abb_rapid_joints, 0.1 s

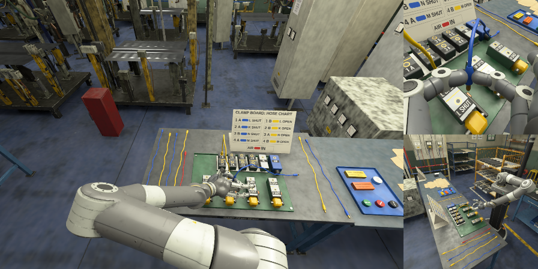R joints -66 75 -42 134 106 -23 103, 458 -138 176, 37 -83 -41, -90 -44 8, 5, tips 0 -17 159, 30 95 175, 0 11 160, -30 95 175. Torso joints 983. Base. Head -13 45. Camera 18 141 994, 69 -16 -71, -22 -97 0
MoveAbsJ [-65.9,75.5,-41.7,133.8,106.2,-23.2,103.0], vmax, fine, tool0;
g_MoveTo 4.9;
Set_thumb [0.0,-16.8,158.7];
Set_index [30.3,95.4,175.4];
Set_middle [0.0,11.4,160.3];
Set_ring [-30.3,95.4,175.4];
Set_torso [982.5];
Set_base [0.0,0.0,0.0];
Set_head [-12.9,45.2];

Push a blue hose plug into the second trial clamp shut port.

MoveAbsJ [-66.3,83.6,-38.1,128.5,108.1,-27.4,108.7], vmax, fine, tool0;
g_MoveTo 0.0;
Set_thumb [0.0,2.3,145.5];
Set_index [30.3,94.4,176.4];
Set_middle [0.0,-18.4,137.4];
Set_ring [-30.3,94.4,176.4];
Set_torso [979.8];
Set_base [-0.1,0.0,0.0];
